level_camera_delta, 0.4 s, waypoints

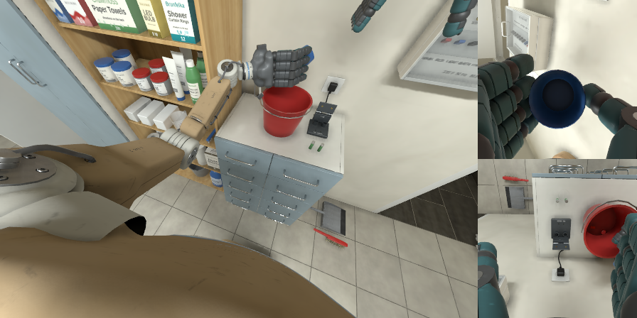R 378 110 468, 0 100 -1, -93 0 37, 156, tips 0 -96 181, 43 93 184, 14 93 184, -14 93 184, -43 93 184. L 218 278 643, 98 -7 21, -19 18 97, 56, tips 0 43 180, 43 -39 183, 14 -39 183, -14 -39 183, -43 -39 183. Camera 599, 0 82 58, 100 0 0

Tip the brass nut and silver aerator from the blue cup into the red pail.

R500500500501500500500 L500500499500500501485t500489498i500504499m500506499r500506499l500504499
